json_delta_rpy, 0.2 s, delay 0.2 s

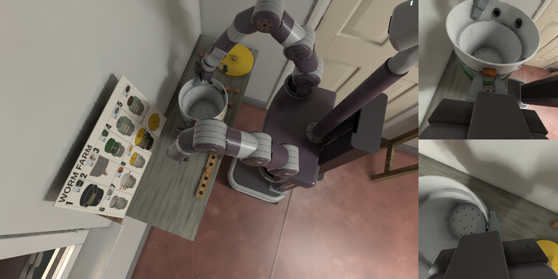R 516 -96 282, 41 28 -87, 58 -81 1, 10. L 440 117 277, 3 -77 -64, -100 -3 0, 26. Base. Camera 225 455 1310, 12 -28 -95, -94 -35 -2

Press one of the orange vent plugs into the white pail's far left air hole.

{"right": {"grip": 0.00}, "left": {"grip": 0.44}}
